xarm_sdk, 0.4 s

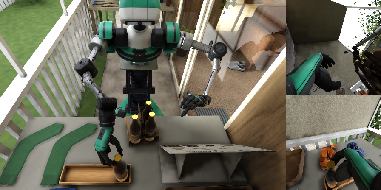R 780 -101 219, 35 47 -81, 79 -61 -1, 23, tips 15 27 125, 24 66 126, 6 65 126, -10 40 66, -21 39 60. L 547 212 219, 69 -70 -16, -2 20 -98, 57, tips 15 -10 124, 21 -83 126, 4 -83 125, -13 -83 122, -28 -85 109. Base. Camera 1022 -22 865, -67 4 -74, 3 100 3
right.set_servo_cartesian([780.4, -100.7, 219.0, -179.1, -35.4, 51.8])
right.set_gripper_position(208)
right.move_thumb(15.3, 27.3, 124.9)
right.move_index(23.9, 66.3, 126.2)
right.move_middle(6.2, 65.3, 125.5)
right.move_ring(-9.8, 40.4, 65.6)
right.move_little(-21.1, 38.9, 59.6)
left.set_servo_cartesian([547.5, 212.1, 219.0, -99.4, 7.1, -136.5])
left.set_gripper_position(508)
left.move_thumb(14.7, -10.5, 124.1)
left.move_index(21.4, -82.9, 125.5)
left.move_middle(3.9, -82.8, 125.2)
left.move_ring(-12.5, -83.5, 121.6)
left.move_little(-27.7, -85.2, 109.4)
base.move(0.0, 0.0, 0.0)

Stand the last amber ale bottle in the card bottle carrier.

right.set_servo_cartesian([780.8, -100.5, 218.3, -179.0, -35.4, 51.8])
right.set_gripper_position(57)
right.move_thumb(16.8, 43.0, 119.9)
right.move_index(22.8, 58.0, 123.4)
right.move_middle(6.2, 58.3, 122.4)
right.move_ring(-9.7, 40.3, 58.5)
right.move_little(-20.6, 39.2, 53.9)
left.set_servo_cartesian([547.7, 211.9, 218.8, -99.4, 7.1, -136.5])
left.set_gripper_position(510)
left.move_thumb(14.8, -10.3, 124.1)
left.move_index(21.4, -83.0, 125.6)
left.move_middle(4.0, -82.9, 125.2)
left.move_ring(-12.5, -83.7, 121.7)
left.move_little(-27.6, -84.8, 109.4)
base.move(0.2, 0.0, 0.0)
